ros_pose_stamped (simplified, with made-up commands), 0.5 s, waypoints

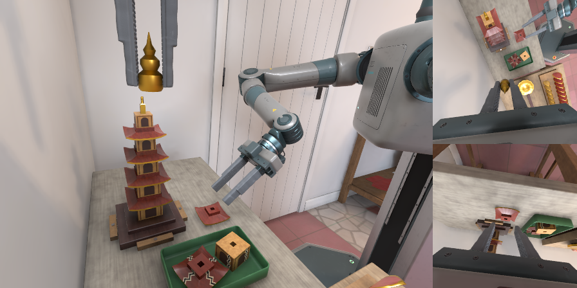R 495 228 67, 58 50 -65, -66 75 0, 55. L 542 487 377, 0 1 -100, -88 -47 0, 26. Base. Camera 404 718 396, 22 -91 -35, -96 -26 6
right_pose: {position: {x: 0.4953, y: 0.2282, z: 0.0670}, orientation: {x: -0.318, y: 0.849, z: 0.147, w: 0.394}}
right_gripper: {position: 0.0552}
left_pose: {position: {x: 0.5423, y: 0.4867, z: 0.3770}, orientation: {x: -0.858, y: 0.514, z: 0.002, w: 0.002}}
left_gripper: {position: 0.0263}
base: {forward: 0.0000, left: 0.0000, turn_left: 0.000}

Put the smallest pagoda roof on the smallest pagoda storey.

right_pose: {position: {x: 0.5146, y: 0.2452, z: 0.0320}, orientation: {x: -0.321, y: 0.847, z: 0.150, w: 0.396}}
left_pose: {position: {x: 0.5420, y: 0.4866, z: 0.3769}, orientation: {x: -0.858, y: 0.514, z: 0.002, w: 0.002}}
left_gripper: {position: 0.0004}
base: {forward: 0.0007, left: -0.0002, turn_left: -0.001}
